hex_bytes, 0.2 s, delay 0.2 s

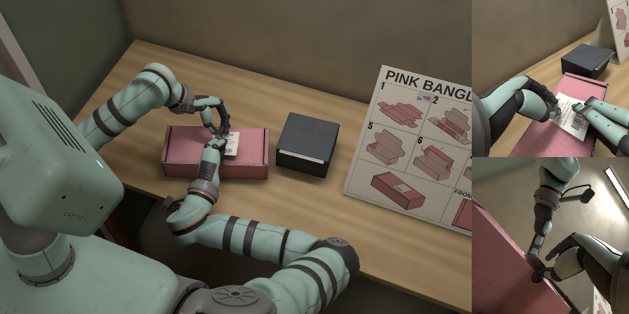R -71 879 609, 35 55 76, 12 -83 54, 9, tips 13 24 105, 13 53 105, 5 37 61. L -75 884 658, 32 85 -41, -62 -14 -78, 5, tips 13 -30 104, 18 -49 105, 4 -46 104. Base. Camera 1743, -4 83 55, 100 5 0

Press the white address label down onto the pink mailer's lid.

7E67B37AE800800800EA07FE818800800800800800800800800800800800800800D2F8008008008008008008007F0801800800800
